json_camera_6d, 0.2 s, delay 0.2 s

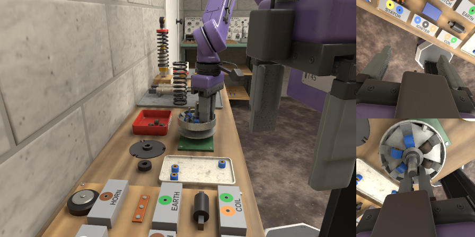R 81 -7 713, 1 92 38, 59 -31 75, 16. L 105 21 237, 1 92 38, -18 -37 91, 94. Base. Camera 352, -1 -92 -38
{"right": {"position": [0.081, -0.007, 0.713], "rotation": [-0.810, -0.220, 0.543, 0.586, -0.315, 0.747], "gripper": 0.016}, "left": {"position": [0.105, 0.021, 0.237], "rotation": [-0.984, 0.075, -0.162, -0.178, -0.373, 0.911], "gripper": 0.094}, "base": [0.000, 0.000, 0.000]}

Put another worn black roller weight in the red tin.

{"right": {"position": [0.081, -0.015, 0.709], "rotation": [-0.810, -0.220, 0.543, 0.586, -0.314, 0.747], "gripper": 0.008}, "left": {"position": [0.105, 0.021, 0.237], "rotation": [-0.984, 0.075, -0.161, -0.178, -0.373, 0.911], "gripper": 0.094}, "base": [0.000, 0.000, 0.000]}
